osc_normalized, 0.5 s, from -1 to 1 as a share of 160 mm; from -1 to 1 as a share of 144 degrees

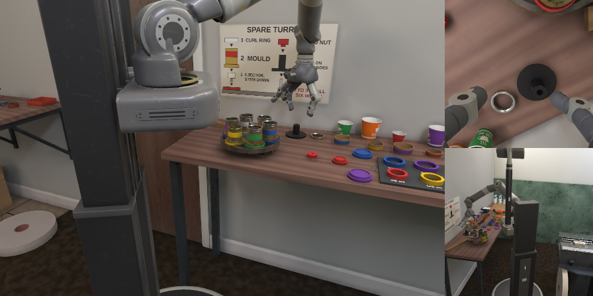R 526 446 135, -1 0 -100, -46 89 0, 76, tips 0 -51 175, 30 125 157, 0 49 178, -30 124 157. Base. Camera 115 -693 458, 8 92 -39, 100 -9 -1

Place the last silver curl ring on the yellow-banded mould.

[0.480, 0.058, -0.476, -0.002, -0.002, -0.015, -0.01, 0.000, 0.000, 0.000, 0.000, 0.000, 0.000, 0.000, 0.000, 0.000, 0.000, 0.000, 0.000, 0.000, 0.000, 0.000]
